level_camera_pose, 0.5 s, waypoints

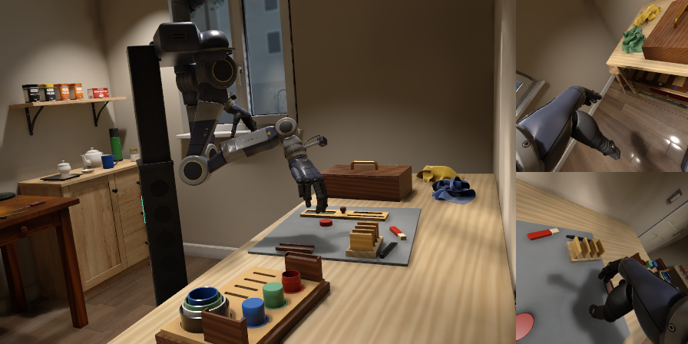R 132 325 1182, 0 100 -1, 36 -1 -93, 55, tips 15 12 124, 23 81 125, 6 82 126, -10 40 66, -22 39 59. L -77 167 1908, 0 100 0, -84 0 -54, 96, tips 15 12 123, 21 -106 124, 4 -106 125, -13 -107 122, -28 -104 102. Base. Camera 432, -2 18 98, 100 9 0
R533581546500600499536499407055t500500500i500500500m500500500r500500500l500500500 L481542727500600500416500446096t500500500i500500500m500500500r500500500l500500500 B500500500

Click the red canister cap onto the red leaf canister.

R544594575500600500536500407055
